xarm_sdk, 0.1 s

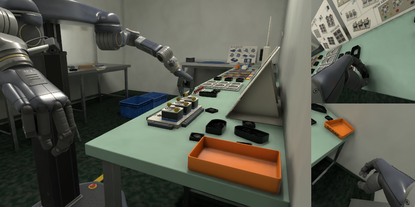R 453 -406 97, 0 0 -100, 100 0 0, 17, tips 15 30 125, 24 63 125, 7 63 125, -10 40 66, -21 39 60. L 386 451 17, 0 1 -100, -87 -49 0, 18, tips 15 -30 124, 24 -62 125, 7 -62 125, -10 -40 66, -22 -39 60. Base. Camera 777 -634 267, -45 85 -26, 88 47 0
right.set_servo_cartesian([452.8, -406.5, 97.3, 180.0, -0.1, 89.8])
right.set_gripper_position(155)
right.move_thumb(14.6, 30.5, 124.8)
right.move_index(23.8, 62.6, 125.3)
right.move_middle(6.6, 63.3, 125.4)
right.move_ring(-10.3, 40.3, 65.9)
right.move_little(-21.2, 39.4, 59.8)
left.set_servo_cartesian([385.5, 451.2, 17.0, -179.8, 0.3, -60.3])
left.set_gripper_position(156)
left.move_thumb(15.0, -29.5, 124.4)
left.move_index(23.8, -62.3, 125.5)
left.move_middle(6.7, -62.0, 125.4)
left.move_ring(-10.0, -39.8, 65.8)
left.move_little(-21.5, -39.0, 59.6)
base.move(0.0, 0.0, 0.0)

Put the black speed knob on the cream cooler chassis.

right.set_servo_cartesian([452.7, -406.6, 97.2, 180.0, -0.1, 89.8])
right.move_thumb(14.6, 30.2, 124.8)
right.move_index(23.8, 63.2, 125.3)
right.move_middle(6.6, 63.8, 125.4)
right.move_ring(-9.9, 40.3, 65.6)
right.move_little(-21.7, 39.2, 59.1)
left.set_servo_cartesian([385.4, 451.2, 16.8, -179.8, 0.3, -60.3])
left.set_gripper_position(17)
left.move_thumb(15.9, -37.5, 122.4)
left.move_index(22.8, -60.3, 124.5)
left.move_middle(5.7, -60.0, 124.4)
left.move_ring(-10.0, -40.8, 63.8)
left.move_little(-20.5, -39.0, 57.6)
base.move(0.0, 0.1, 0.0)
